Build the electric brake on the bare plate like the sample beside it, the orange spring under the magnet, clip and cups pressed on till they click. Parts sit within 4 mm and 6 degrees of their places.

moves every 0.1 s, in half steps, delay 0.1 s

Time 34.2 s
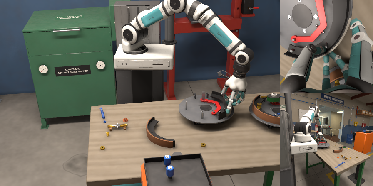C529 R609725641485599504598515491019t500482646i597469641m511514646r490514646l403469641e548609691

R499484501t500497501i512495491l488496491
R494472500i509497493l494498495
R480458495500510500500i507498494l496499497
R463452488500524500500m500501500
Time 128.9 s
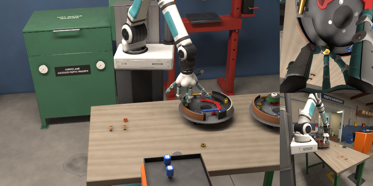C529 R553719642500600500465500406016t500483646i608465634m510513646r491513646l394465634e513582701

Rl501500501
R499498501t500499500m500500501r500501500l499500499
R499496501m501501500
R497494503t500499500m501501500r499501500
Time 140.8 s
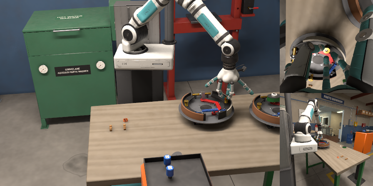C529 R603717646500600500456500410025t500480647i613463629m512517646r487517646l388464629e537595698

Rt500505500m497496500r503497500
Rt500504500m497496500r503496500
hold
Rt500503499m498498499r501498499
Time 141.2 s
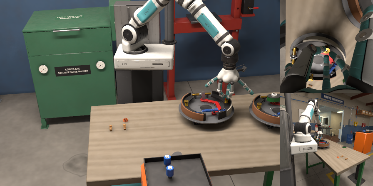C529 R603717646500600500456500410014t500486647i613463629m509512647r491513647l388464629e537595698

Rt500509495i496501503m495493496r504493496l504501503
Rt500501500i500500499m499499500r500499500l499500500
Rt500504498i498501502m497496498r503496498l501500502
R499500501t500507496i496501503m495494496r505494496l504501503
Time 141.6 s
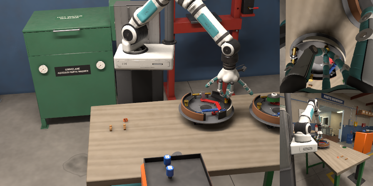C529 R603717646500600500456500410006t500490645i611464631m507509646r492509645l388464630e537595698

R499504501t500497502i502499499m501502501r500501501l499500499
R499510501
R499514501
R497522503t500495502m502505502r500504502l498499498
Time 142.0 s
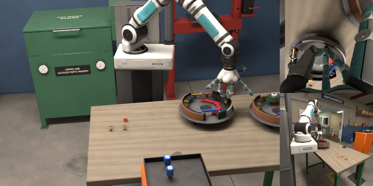C529 R604718646501600500456500410002t500492644i613463629m506507645r493507645l391465633e538596697

R497528503t500494503m502505503r500505503l498499498
R497532503t500493503i501500499m502506503l496498496
R497534503t500492504m502507504r500506504l496499496
Rt500491505m503508505r500507505
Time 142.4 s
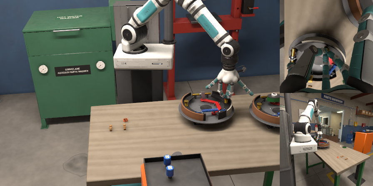C529 R603718646501600499456500410003t500491644i612464630m506507644r493507644l389464631e538596697

Rt500490505m503509505r499508505l498499498
Rt500496502i501500499m501504502r500504502l498499498
R497536503t500502500i499500501m498500500r503500500l501500500
Rt500504498i495502504m497498498r504499498l505502504
R497532503t500504498i495502504r504498498l505502504
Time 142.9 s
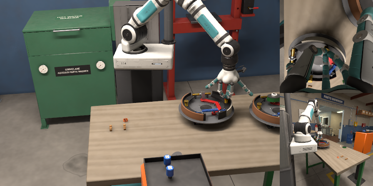C529 R604718646501600499456499410001t500492643i609464633m506506644r493506643l392465634e538596697

R497520503t500499500i498501502m499501500r502502500l499500499
R496504504t500491503i504499497m504507503r498508503l493497494
R496496504t500486504i506498495m507511504r495511504l493497494
R496490504t500485505i505498495m507511504r495511504
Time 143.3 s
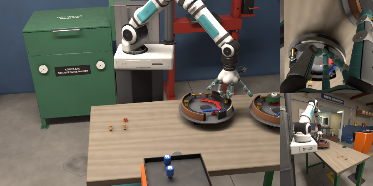C529 R604718646500600500456500410009t500487644i610465632m507509644r492510644l392465634e538596697

R494494503t500490503m506510503r495510503l496499496
R496500502t500497501m503504501r497505501l496499496
R499508501i503499497m501501500r499501500
R499510501
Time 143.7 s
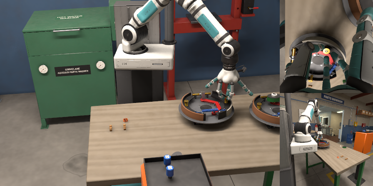C529 R603719646500600500456500410028t500478647i610464631m513518647r487518647l388463630e538596697

R499508501
R497506503
hold
hold
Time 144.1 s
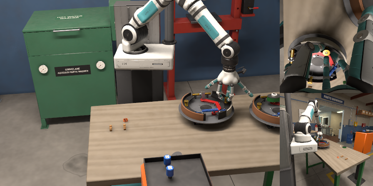C529 R603720646500600500456500410028t500478647i612464630m513518647r487517646l387463629e538597697

hold
Rt500505499i501500499m498497500r502497500
Rt500506499m497496500r503496500
Rt500506500m497496500
Rt500505500m497495500r503496500
Rt500499500m499499500r503496500
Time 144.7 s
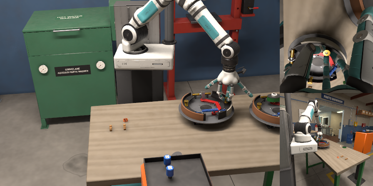C529 R603720646500600500456500410019t500483647i611464631m511515647r489514647l387463629e538597697

Rt500503498i501499499m498497498r502498498l502501502
Ri499500500l504502504
R499498501i498500501r501499498l505502505
R499494501i498501502l506502505
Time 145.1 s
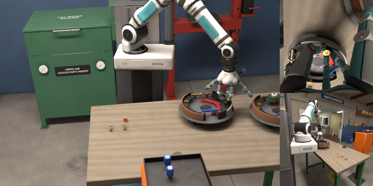C529 R603720646500600500456500410019t500483647i609464632m510514647r490514646l390464632e538597697

R499492501i495502504r501498499
R499490501
Ri497501502l503501502
Ri498500501
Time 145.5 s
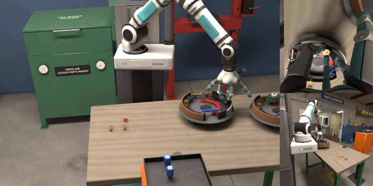C529 R604719646500600500456500410018t500483647i605466636m510514647r490514646l395466635e538596697

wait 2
R496496502t500501500m500499500r500499500
Rt500499500i501500499m500501500r500501500l499500500
R499494501
R499492501t500499500m501501500r499502500
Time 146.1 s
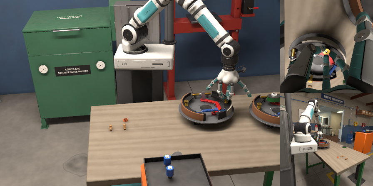C529 R603719646500600500456500410017t500483647i604466636m510514646r490513646l395466636e538596697

R497482503t500498500i502500499m502502500r498502500l499500499
R490474502500502500500t500494500i505499497m504504500r496505500l496498496
R469468499500506500500t500493500i505498496m504506500r496505500l494498495
R442470498500510500500i505498496l494498495
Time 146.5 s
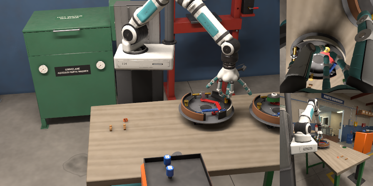C529 R602715646500600500455500411025t500479647i608465633m512516646r488517646l393466634e535593699

R412478498500514500500i504499497l496498496
R392488496500518500500l498499498
R384494494500520500500i501500499l498499497
R382498496500522500500l496499496
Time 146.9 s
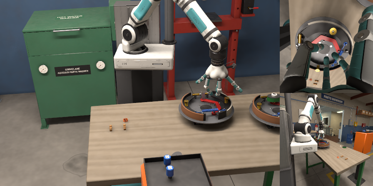C529 R583711645501600500445500416033t500475647i612464630m514520646r486520646l390464632e522585702

R382500496500524503500l497499497
R382498496500524503500i502499498l498499498
R384498494500524500500
R384498497500524500500l497499497
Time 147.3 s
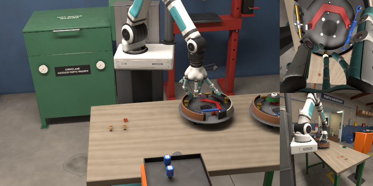C529 R557711643501600500432501427033t500475647i611464631m514520646r486520646l389464631e511580705

R384498497500524503500
R384500497500524503500
R384502494499524501500
R384504494499524501500
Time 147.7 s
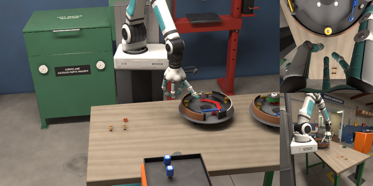C529 R532711642501600500419501441033t500475647i613463629m514520646r486520646l388463630e501577709

R382506496500524503500
R382508496501524501500
R384512494501524501500
R385518495500524503500
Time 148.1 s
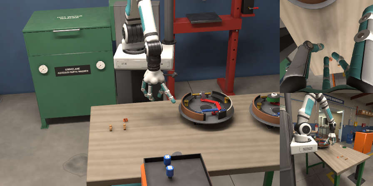C529 R507713641501600500410501456033t500475647i613463629m514520646r486520646l388463630e494576709

R388526495499522501500
R392534494499520501500
R405548494500516503500
R425556496500512503500
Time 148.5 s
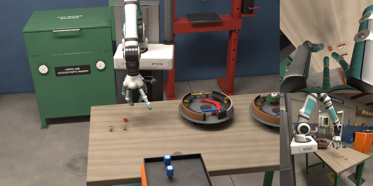C529 R484720640501600500404501472033t500475647i613463629m514520646r486520646l388463630e487579702

R455554499499508501500
R479546500499506501500
R494532500
R499516501
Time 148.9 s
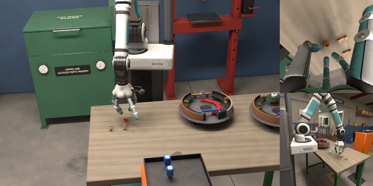C529 R476731639500600501403500477033t500475647i613463629m514520646r486520646l388463630e484583693

R499506501
hold
hold
hold
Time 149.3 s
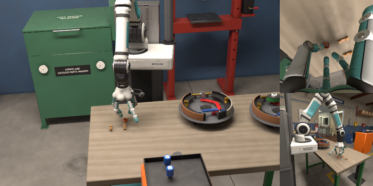C529 R475732639500600500403500477033t500475647i613463629m514520646r486520646l388463630e484583693

R501506501
R501516501
R500524500
R499528501
R500528503
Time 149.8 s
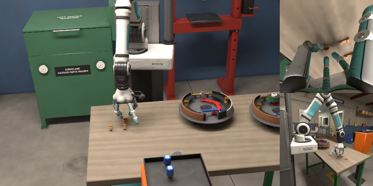C529 R476736639500600500403500477033t500475647i613463629m514520646r486520646l388463630e483586688

R500524503
R500516503
R499510501
R499506501
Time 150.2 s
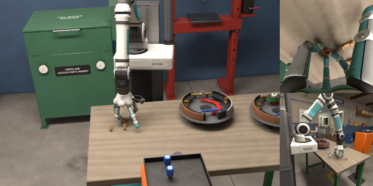C529 R476741639500600500403500477033t500475647i613463629m514520646r486520646l388463630e483588685

hold
R499500501
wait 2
Rt500502500m499499500l499500499
Rt500505500m497496500r502497500
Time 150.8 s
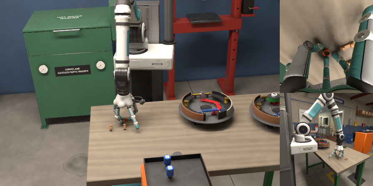C529 R476742639500600500403500477033t500476647i613463629m514520646r486520646l388463630e483588684

hold
Rt500505500m497496500
Rt500505500m497496500r502497500
Rt500505500m497496500r502497500
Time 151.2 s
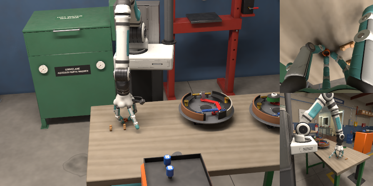C529 R476742639500600500403500477023t500482647i613463629m511516647r488517646l389464631e483588684

Rt500505500m497496500r502497500
Rt500502499m499499499r500499500
Rt500505497i499500501m498496497r502497498l499500499
Rt500508495i496501504m496494496r504495496l502501502
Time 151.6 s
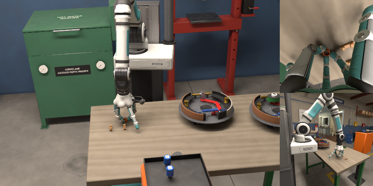C529 R476742639500600500403500477020t500483647i613463629m510515647r488516647l389464631e483588684

R497498503t500509495i493502506m495493496r505494496l505502505
R499488501i493502506l507502506
R500476503i494502505l507502505
R507454504i494502505l506502504
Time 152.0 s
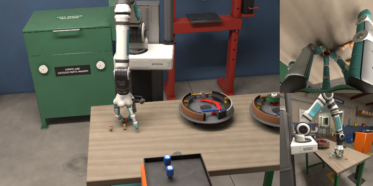C529 R476740639500600500403500477019t500484646i606465636m510515647r489515646l396466637e483587686

R517436505i494502505l504501503
R543422512500498500500l506502504
R570416518
R592426521l502501501
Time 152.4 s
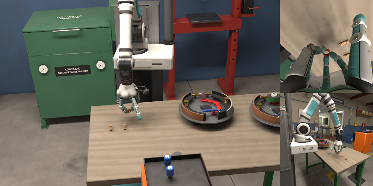C529 R485724641500600500403500477019t500484646i600467640m510515647r489515646l403468641e489579701

R602442525l502501501
R609456526
R613464527l503501502
R616472527
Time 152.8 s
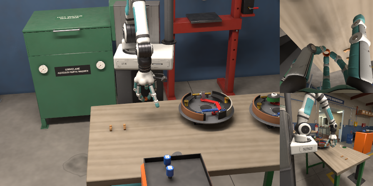C529 R509714646499600500403499477019t500484646i600467640m510515647r489515646l404469642e495575713

R616478527
R617482526
R619486527
R619488527
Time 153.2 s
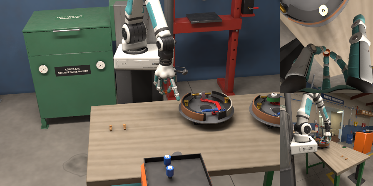C529 R534710652499600500403499477019t500484646i600467640m510515647r489515646l406470644e501575716

R619492527
R619494527
R619496527501498499500
R610498525
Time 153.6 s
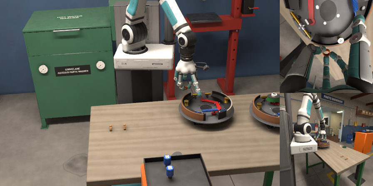C529 R560708658499600500403499476019t500484646i600467640m510515647r489515646l406470644e509577714

R596502522
R570510518500500497500
R546518512
R520518505
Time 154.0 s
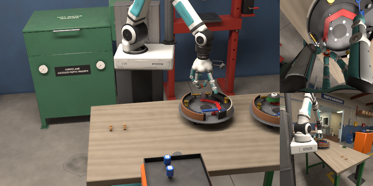C529 R576710661499600500403499476019t500484646i600467640m510515647r489515646l406470644e518580711

R504512501
R497506500
hold
hold
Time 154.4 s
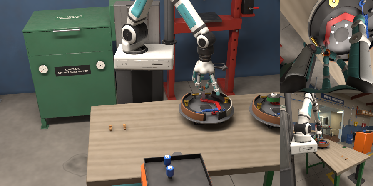C529 R577712661500600500403500476019t500484646i600467640m510515647r489515646l406470644e519581710

R499498501
hold
Rr505495497
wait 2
R500504500501500499500
R501510501501500496500
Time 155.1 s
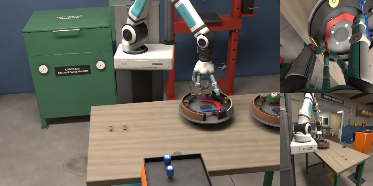C529 R577712661500600500403500476019t500484646i600467640m510515647r489516646l406470644e519581710

R500512500
R499510501
R499508501
R497506503
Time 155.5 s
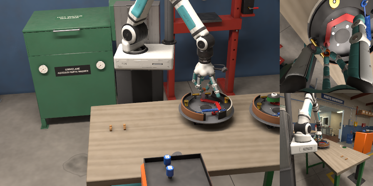C529 R577715661502600501403502476019t500484646i600467640m510515647r489516646l406470644e521582709

R497506503
R499508501
R499514501
R499520501
